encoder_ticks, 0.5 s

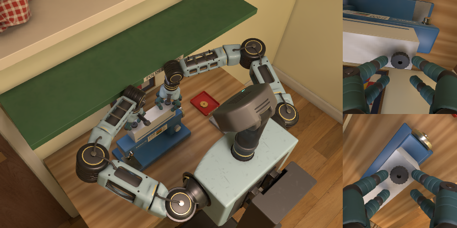R joints 104 31 -104 98 97 -76 -157, 491 -77 271, 10 6 -99, -73 -67 -11, 35, tips 19 -25 131, 19 26 131, -19 25 131, -19 -25 131. L joints 106 31 -106 99 -91 75 165, 521 96 276, 23 1 -97, -13 99 -3, 35, tips 18 26 131, 19 -26 131, -19 -25 131, -19 25 131. Torso joints 769. Base. Camera -141 444 1349, 44 -38 -81, -65 -76 0
3232,2399,862,3166,3154,1185,263,35,19,-25,131,19,26,131,-19,25,131,-19,-25,131,3249,2403,840,3170,1014,2901,3926,35,18,26,131,19,-26,131,-19,-25,131,-19,25,131,769,0,0,2048

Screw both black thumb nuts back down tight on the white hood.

3229,2396,865,3164,3153,1180,251,26,19,-20,131,19,22,131,-19,20,131,-19,-20,131,3250,2399,839,3168,1015,2906,3931,26,18,20,130,19,-22,131,-19,-21,131,-19,20,131,770,0,0,2048
